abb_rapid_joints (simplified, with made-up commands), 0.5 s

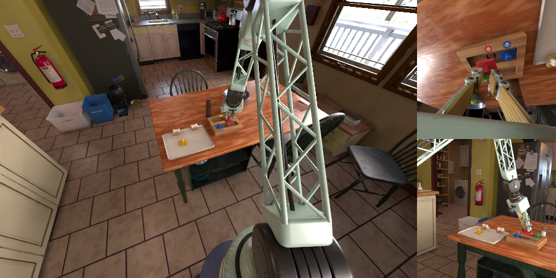R joints 20 47 111 16 -10 -10, 866 -314 129, 46 -21 -86, 44 90 1, 22. Torso joints 157. Camera 55 180 838, 65 -26 -71, -37 -93 0
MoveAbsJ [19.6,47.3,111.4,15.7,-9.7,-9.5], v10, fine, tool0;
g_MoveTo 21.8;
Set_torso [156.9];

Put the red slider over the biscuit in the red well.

MoveAbsJ [21.7,50.6,109.0,22.3,-11.3,-14.9], v150, fine, tool0;
g_MoveTo 20.1;
